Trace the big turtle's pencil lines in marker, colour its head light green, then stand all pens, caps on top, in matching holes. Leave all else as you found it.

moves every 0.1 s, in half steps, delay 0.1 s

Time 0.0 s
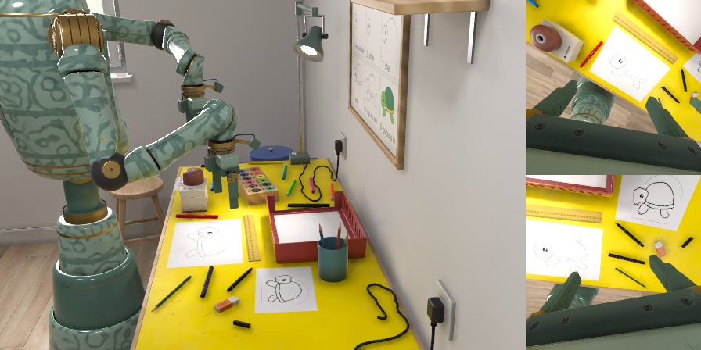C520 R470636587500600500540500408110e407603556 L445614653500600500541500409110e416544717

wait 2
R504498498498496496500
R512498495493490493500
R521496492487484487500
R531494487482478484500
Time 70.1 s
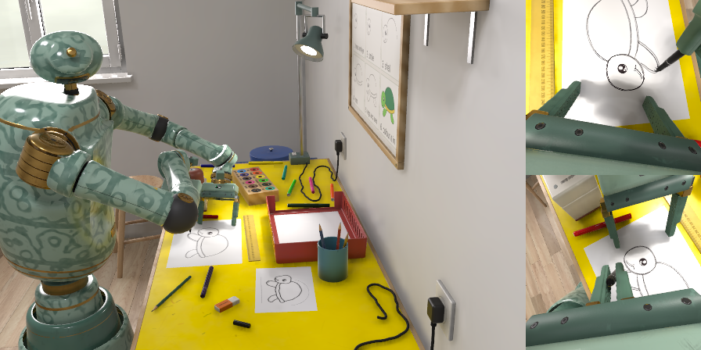C520 R436669648507587549598503480009e445628550 L454686658488582444402500520100e402624727

R510502501
R512502499
R512502497
R512502495
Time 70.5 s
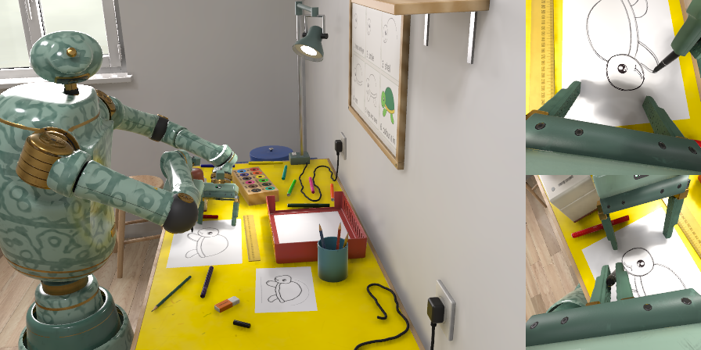C520 R438669648507587550598504480009e445628549 L454686658488582443402500520100e402624727

R513502495
R513502493
R513502491
R513502489
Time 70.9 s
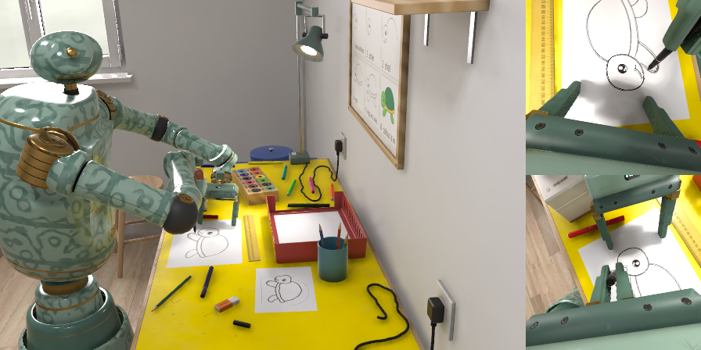C520 R440669647507586550598504480009e445628548 L454686658488582443402500520100e402624727

R513502491
R513502493
R513502495
R510500497
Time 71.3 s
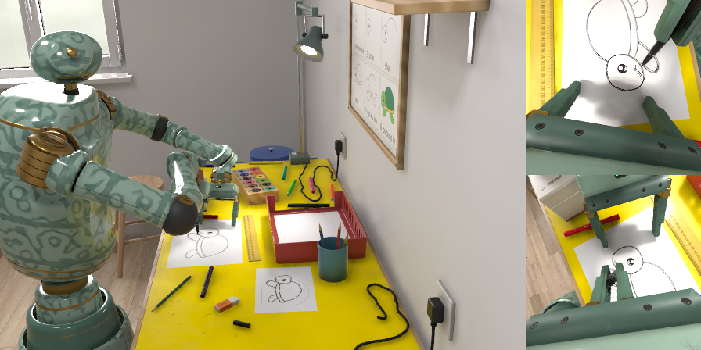C520 R443669645507586550598504480009e445627545 L454686658488582443402500520100e402624727

R506496499
R504490502
R509492507
R513500513
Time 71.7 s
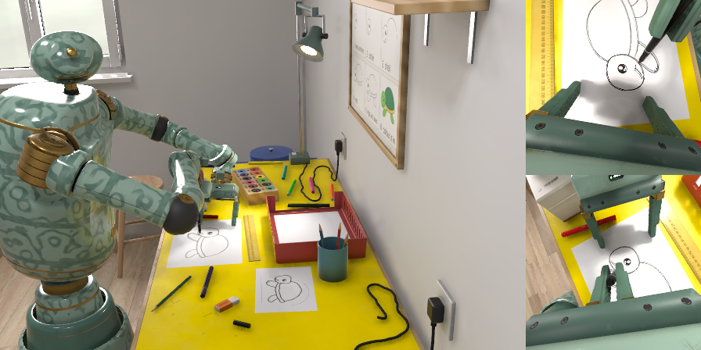C520 R444668644507587549598503480009e446626545 L454686658488582443402500520100e402624727

R511508511
R505510506
R502506504
R503502506
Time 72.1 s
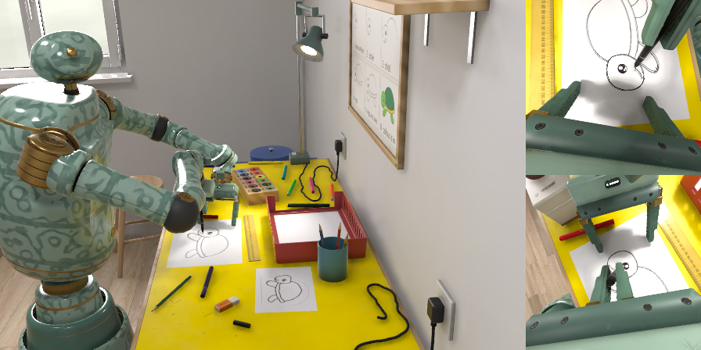C520 R446669646507587549598503480009e445627547 L454686658488582443402500520100e402624727

R501502506
R498502504
R496502504
R494502505
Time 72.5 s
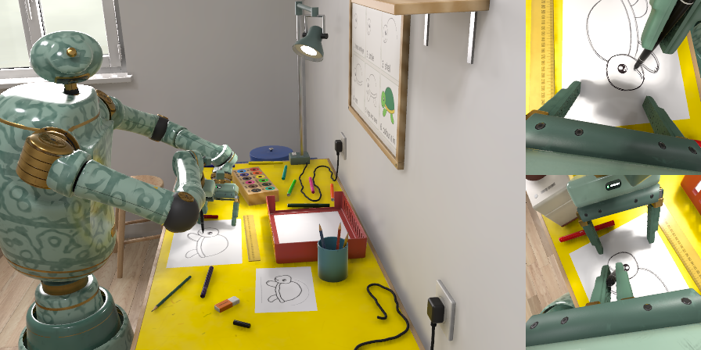C520 R446669647507587549598503480009e445627548 L454686658488582443402500520100e402624727

R494502505
R493502507
R493502509
R495502511
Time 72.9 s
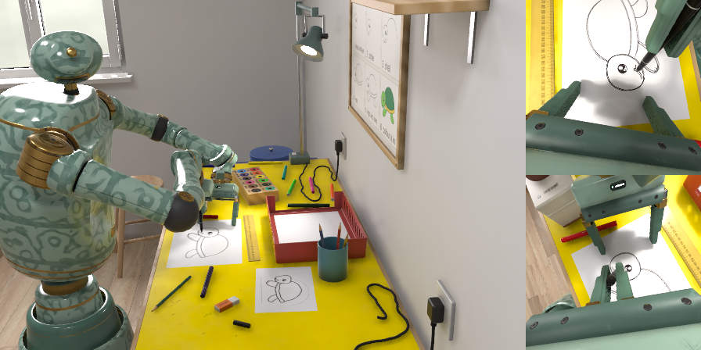C520 R445669648507587549598503480009e445627549 L454686658488582443402500520100e402624727

R495502511
R497502510
R501502510
R501502510
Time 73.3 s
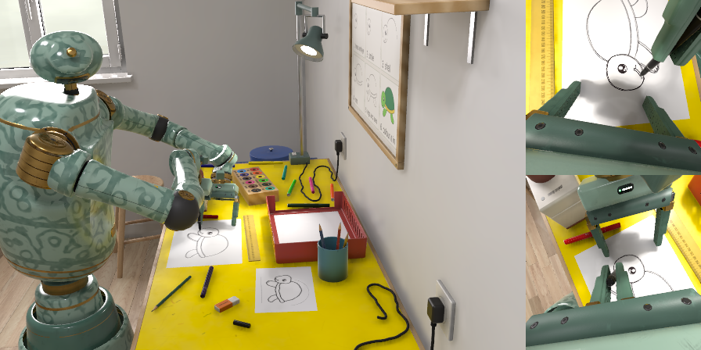C520 R443669650507587549598503480009e445627551 L454686658488582443402500520100e402624727

hold
hold
hold
R504478498500502500500
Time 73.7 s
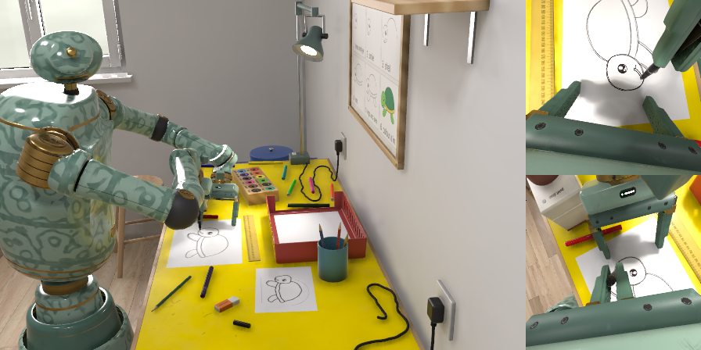C520 R443669651507587549598503480009e445627552 L454686658488582443402500520100e402624727

R509452489502504502500
R524436463505514506500
R540434437507526509500 L500510500
R550444420509532511500 L502490498504498502500
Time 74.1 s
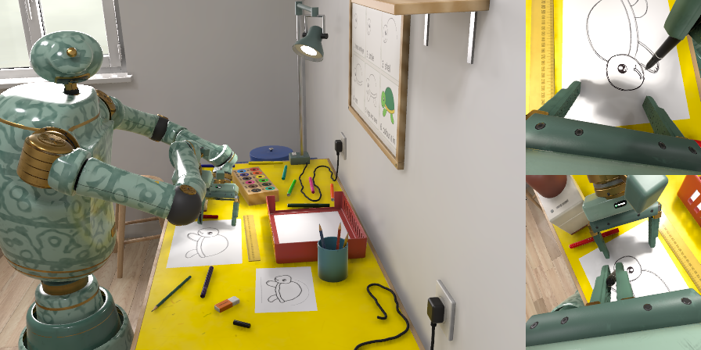C520 R446660648509586551597505475009e448622548 L454686658488582443402500520100e402624727

R557452411511536513500 L507468491507492505500
R558456405512538515500 L521456470518474518500
R556458405514536515500 L533462448527456531500
R558458405513536513500 L544476437534444535500e589476444
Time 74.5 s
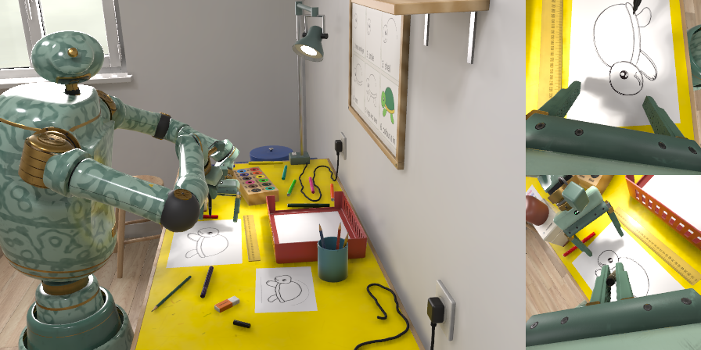C520 R457649629514582555586517452009e448617527 L456681655488584448401492510100e406622726

R556458407514536515500 L544488439536442532500
R554458408516536514500 L544490439535440530500
R554458408516534516500 L544490437537438528500
R556458407516534516500 L544490437537436524500
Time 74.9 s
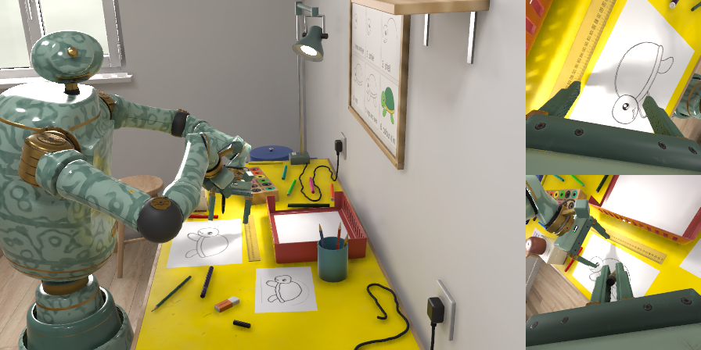C520 R470639608522578559567532433009e441613507 L465677641484592465412471463100e425617712

R556458405516534516500 L544490439538436518500
R554458408518532516500 L542490439538436516500
R555458410518532516500 L542488439537436512500
R556458407518532516500 L540488443535440508500
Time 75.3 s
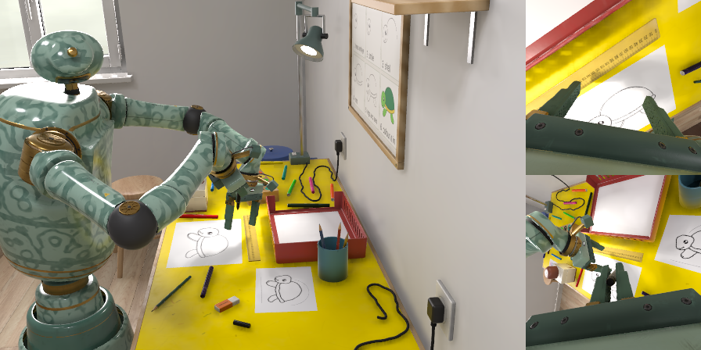C520 R482630587527573563544549425009e431608492 L475675627481597484446476420100e440609690

R555458410520532516500 L535490450533446505500
R551460414520530516500 L528492461526456501500
R546464423518526514500 L519494472516470500500
R536472442513520511500 L509496487508486499500
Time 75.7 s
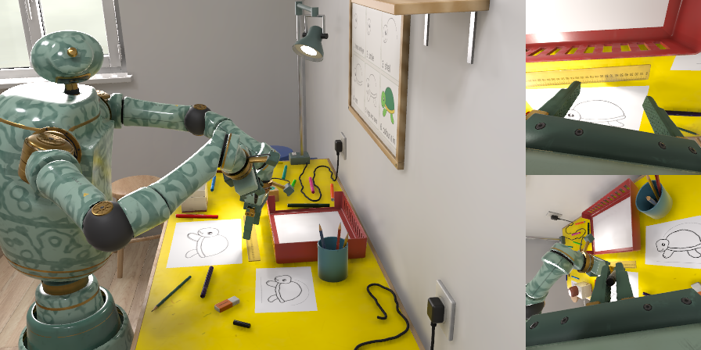C520 R494621567534567567518565426009e424604484 L483673616479598500484497401100e445603666

R524480459509514509500
R512490481
hold
R498500500 L500500500
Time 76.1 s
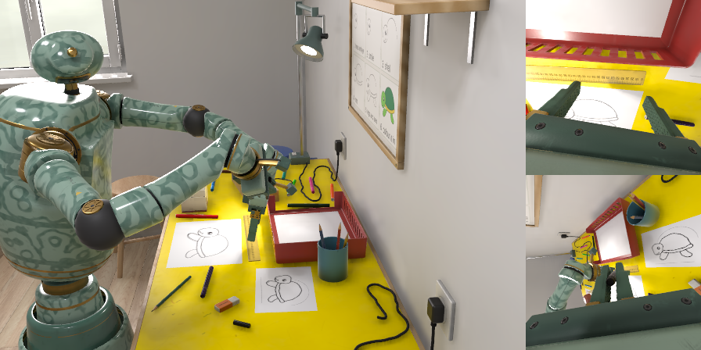C520 R500616557536564568506571430009e422602482 L485673615479598503490501400100e445602662

hold
hold
L498500500 B500499499
B501493492
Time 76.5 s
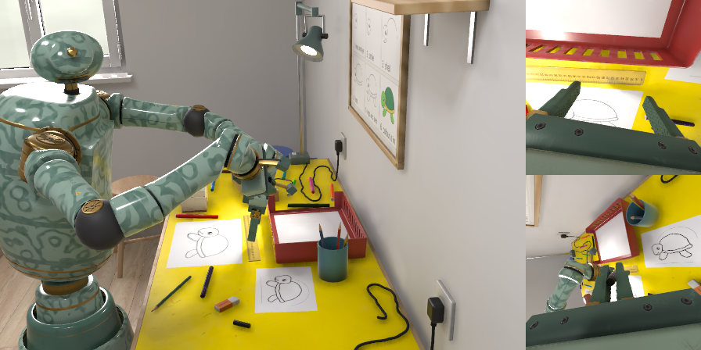C520 R500616557536564568506571430009e422602482 L485673615479598502490500400100e445603662

B502481478
B504469462
B504458450
R500500496 B505450441
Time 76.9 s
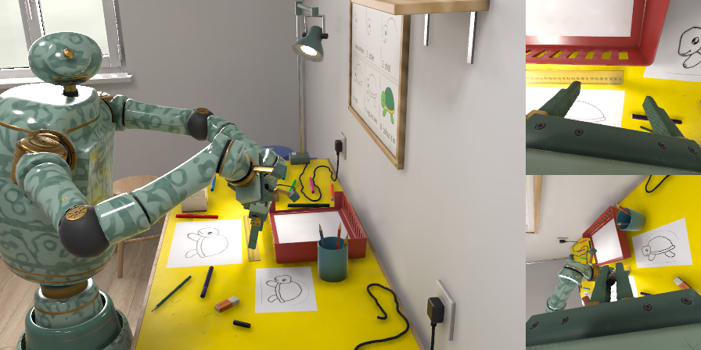C520 R498616541541564565501571429009e415602470 L486673599480598503484500401100e450603649

B505448439
B504449439
B504452444
B504460453
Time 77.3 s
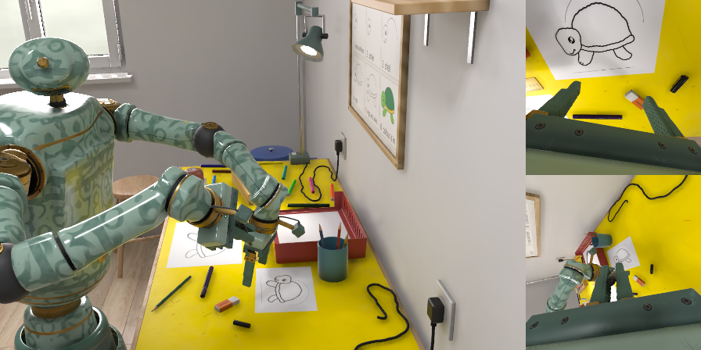C520 R487616491552564557488571431009e392602437 L486673550481598507466500406100e459603606

B503470464
B502483479
hold
hold
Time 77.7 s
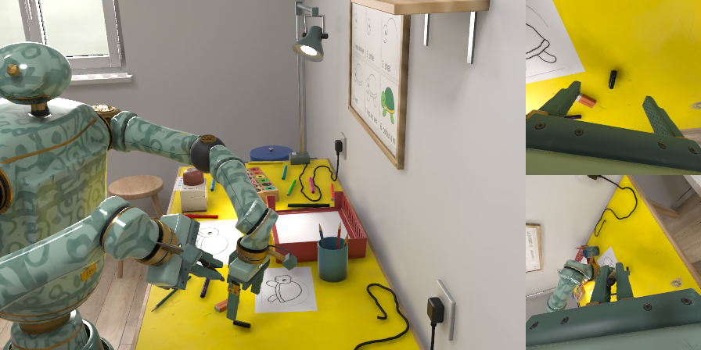C520 R475616462558564551481571433009e375602420 L481673521482598510455501411100e461603580

hold
hold
hold
hold
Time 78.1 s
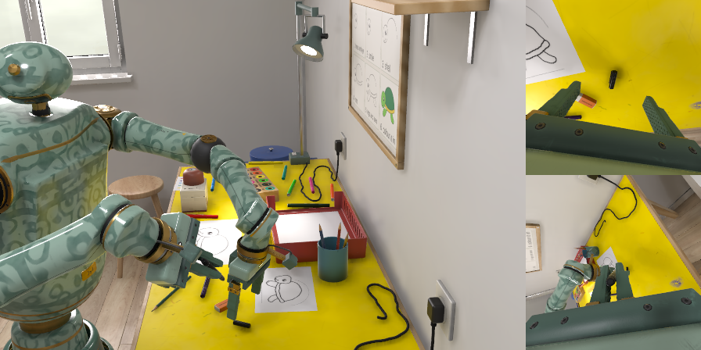C520 R475616463558564550481571432009e375602420 L481673522482598510455500410100e461603581

hold
L496524504500498500460
L493548509500494500460
L493556509498492500460
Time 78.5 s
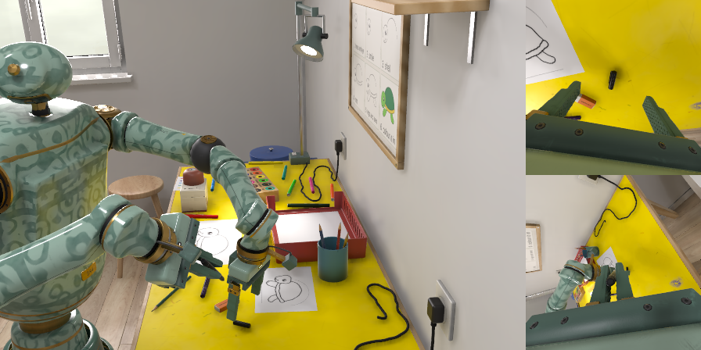C520 R475616463558564550481571432009e375602420 L481675522482598510456500410089e461604581

L493550509498494500467
L492536505
L494522503
L498510500
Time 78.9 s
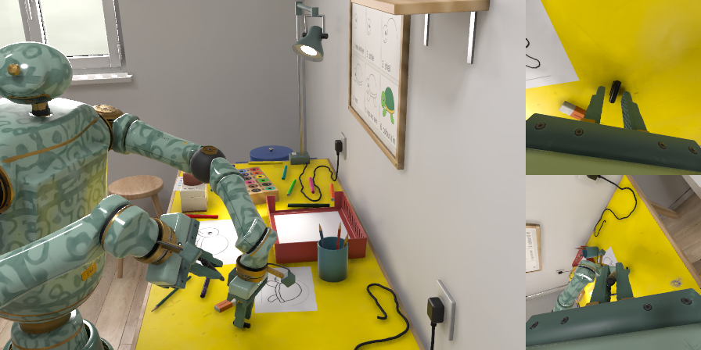C520 R475616463558564550481571432009e375602420 L479686524481598508460500408027e460610582

hold
hold
hold
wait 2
L498498502
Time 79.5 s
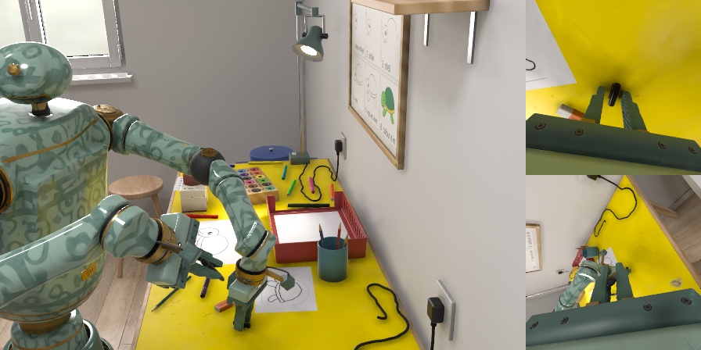C520 R475616463558564550481571432009e375602420 L479687524481598508460500408027e460611581

hold
hold
hold
L500498500500500500473
hold
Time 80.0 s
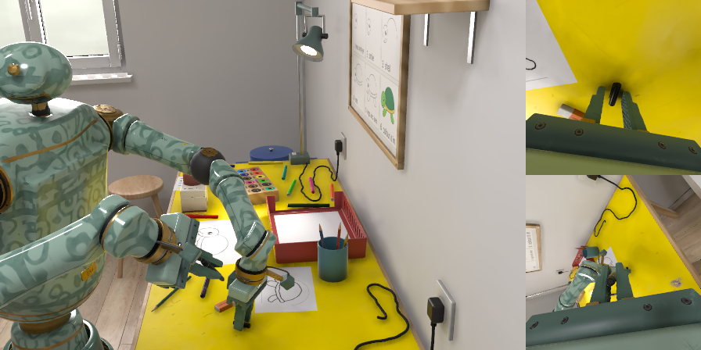C520 R475616463558564550481571432009e375602420 L479687524481598508460500408027e460611582

hold
hold
R501508508 L500484498
R502524520 L504458498500498500500
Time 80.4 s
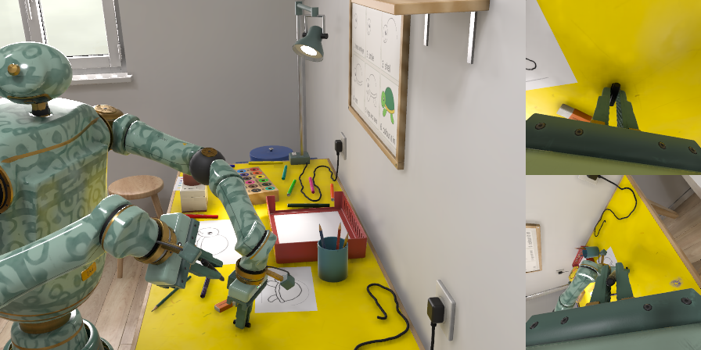C520 R475616463558564550481571432009e375602420 L479687524481598508460500408012e460611582

R505540532 L507438487494482501500
R508550541500502500500 L505428471482456504500
R508550541 L504434459477436509500
R508538533 L501452456473428515500
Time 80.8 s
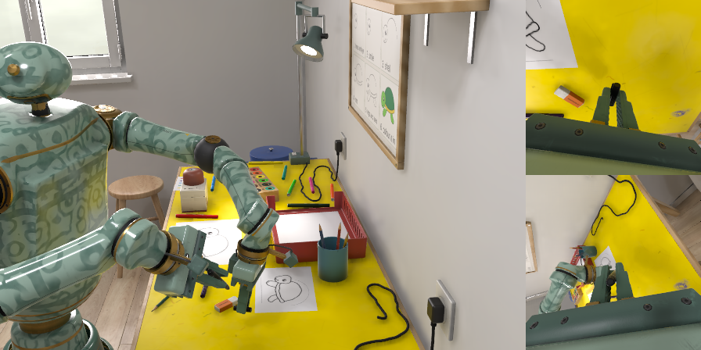C520 R477626471558564550480571432009e377606422 L481673520479598495482491402012e463605586

R504522522 L499462456472428519500e514492539
L497466456473430525500e510496539
L497464456475432529500
L499464456476434535500
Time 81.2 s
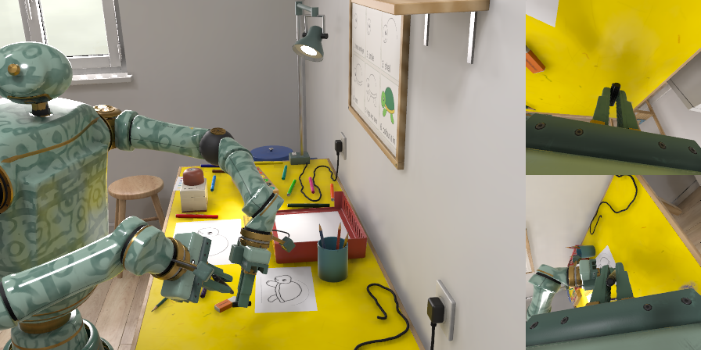C520 R478630474558564550480571432009e379609423 L480665510475590464537474411012e465602594

L500464458474436539500
L500464460474440541500
L500464460477446545500
L500464462477450547500
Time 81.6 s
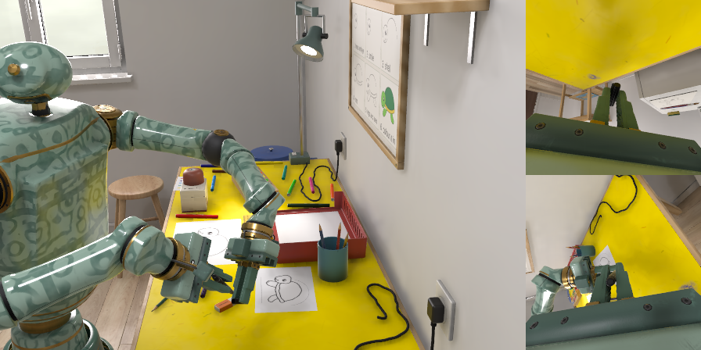C520 R478630474558564550480571432009e379609423 L481657500474573436580479444012e466605600

L501470468480460542500
L502478478485472530500
L500486486490482519500
hold
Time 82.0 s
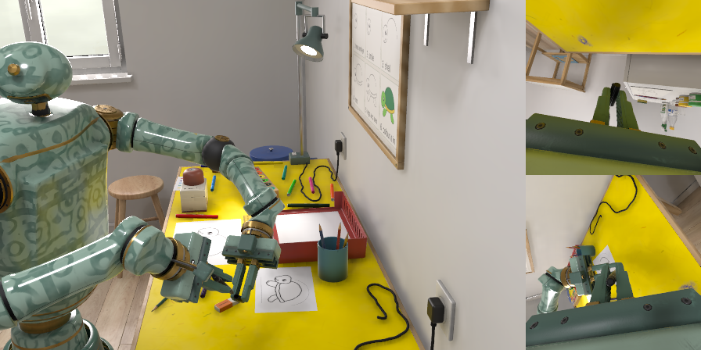C520 R478630474558564550480571432009e379609423 L481651494476556421595499470012e465610602

hold
hold
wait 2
L496500500
hold
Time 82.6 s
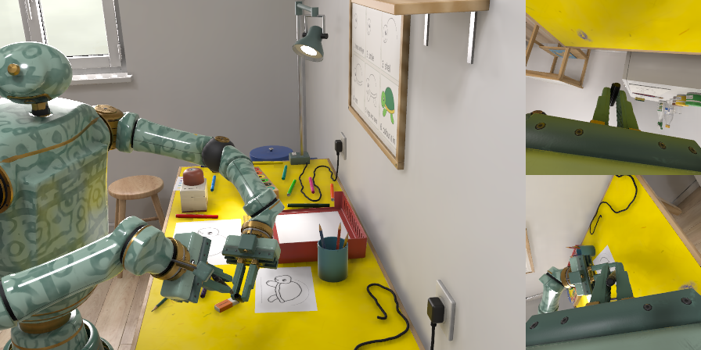C520 R478630474558564550480571432009e379609423 L481651493476555420596500471012e465610603

hold
hold
R503510510
R506518517
R506518517
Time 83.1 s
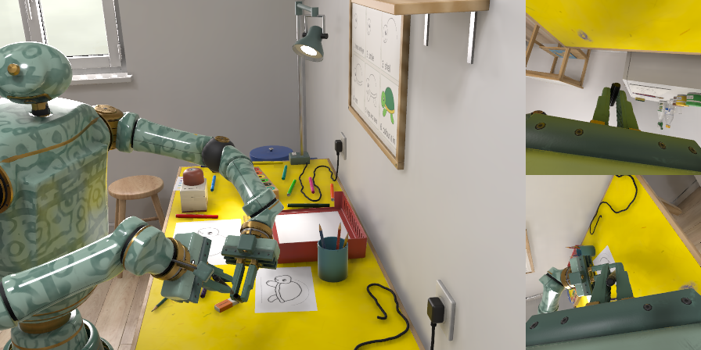C520 R478631475558564550480571432009e379609423 L481651493476555420596500471012e465610603

R504514516
R501514514
R501512514
R501506508
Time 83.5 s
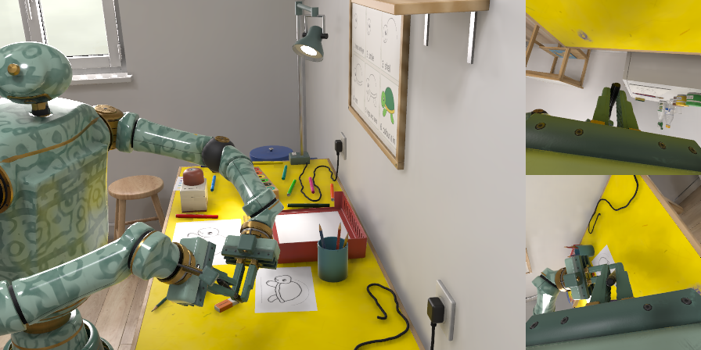C520 R479635478558564550480571432009e381611424 L481651493476555420596500471012e465610603

hold
hold
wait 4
R501506506
R503512514
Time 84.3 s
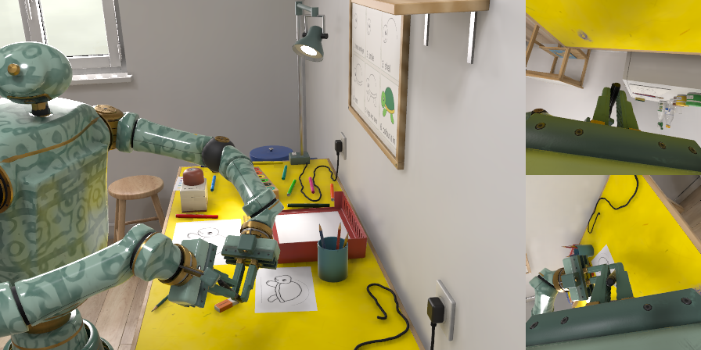C520 R480636479558564550480571432009e381612425 L481651493476555420596500471012e465610603

R504514516
R503514514
R501514514
R501512514
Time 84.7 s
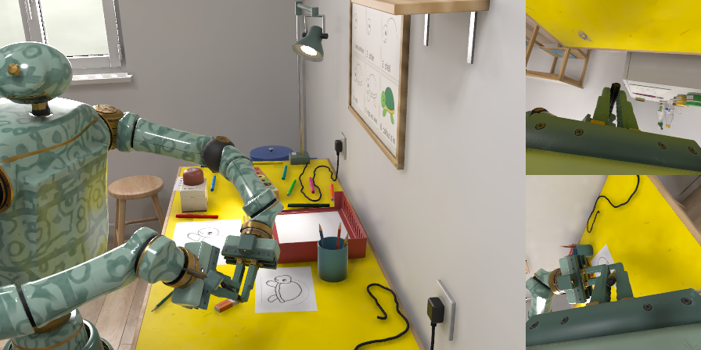C520 R481639482558564550480571432009e383613426 L481651494476555420596500471012e465610603

R502516518
R504516518
R502514516
hold
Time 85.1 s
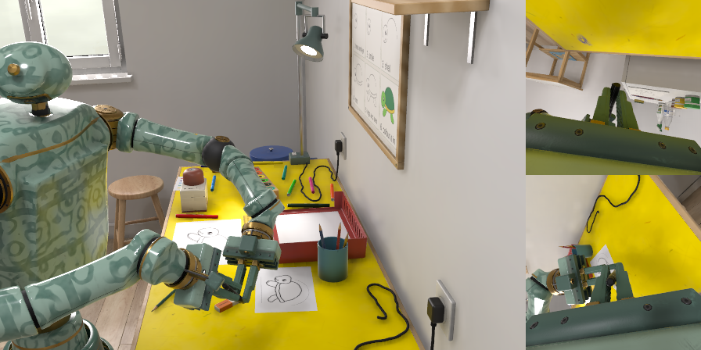C520 R481640484559564549480571432009e384614426 L482653495476556421596500472012e465610603

hold
R498504504
R498496498
R495490492
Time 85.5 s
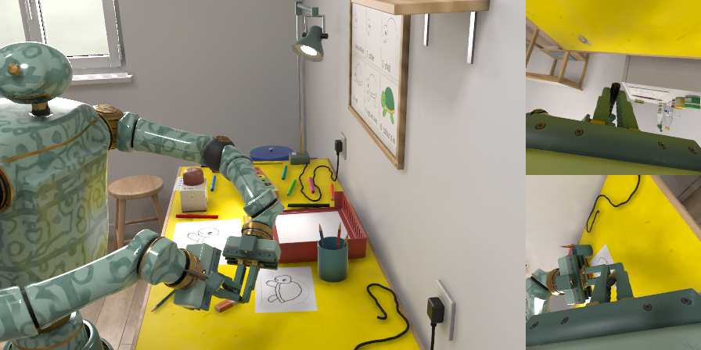C520 R481640483559564550480571432009e383614426 L481652495476556421596500471012e465610603

R495488490
R497492492
L500500502
hold
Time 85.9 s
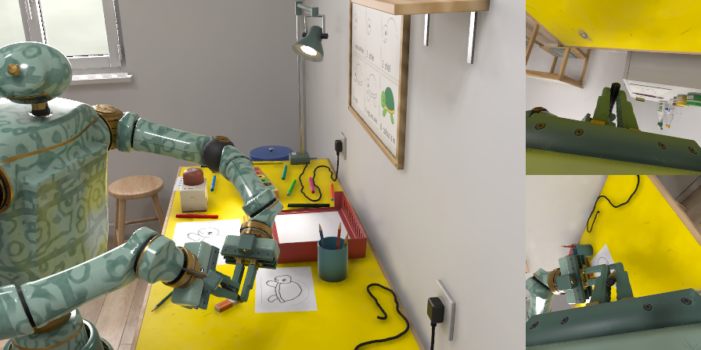C520 R480639482558564550480571432009e383613425 L481651493476555420596500471012e465610603

hold
R498496498500500500518
hold
hold
hold
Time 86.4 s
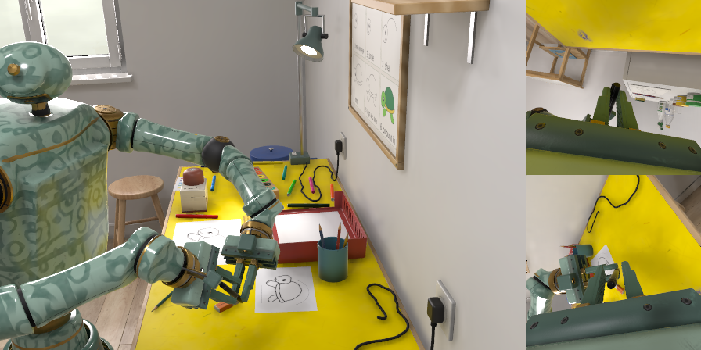C520 R480638482558564550480571432027e382613425 L481651493476555420596500471012e465610603

R496496496
R482480484
R465460470 L498502502502502500500
R449440457 L494514515509506493500
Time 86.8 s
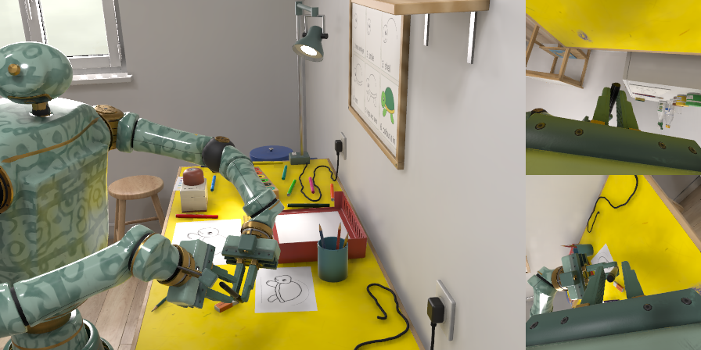C520 R478635479558564550480571432027e381612424 L481651494476555420596500471012e465610603

R443432452 L491530531520512482500
R449442459 L489546551531522473500
R463458472 L487560566541530469500e508458497
R480478486 L486566574547536469500e507458487
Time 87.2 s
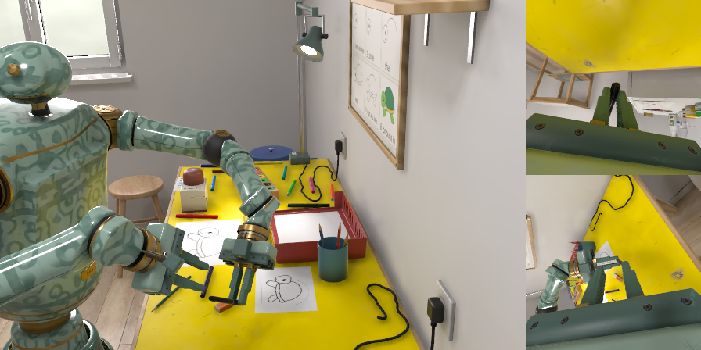C520 R467623470559564550480571432027e369604419 L479659502476572434591492459012e466606604

L486568576549538469500e504466479
L486566574547538473500e499476474
L487562570544538479500e497486470
L490556553535530484500
